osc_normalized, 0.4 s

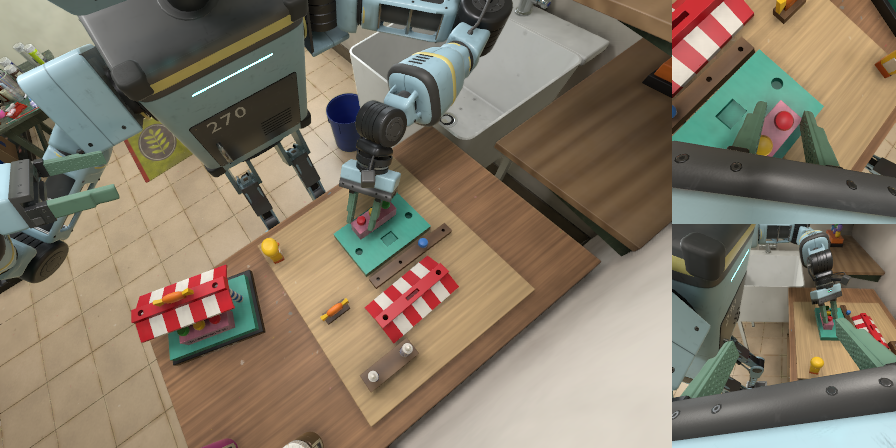R 267 -258 351, -5 92 -38, 96 14 22, 110. L 438 75 81, 31 -48 -82, -84 -54 0, 39. Base. Camera 710 -67 682, -44 14 -89, 53 84 -13

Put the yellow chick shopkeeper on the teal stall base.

[0.000, 0.000, 0.000, 0.000, 0.000, 0.000, -1.00, -0.011, -0.017, 0.124, 0.000, 0.001, -0.014, 0.29, 0.000, 0.000, 0.000]
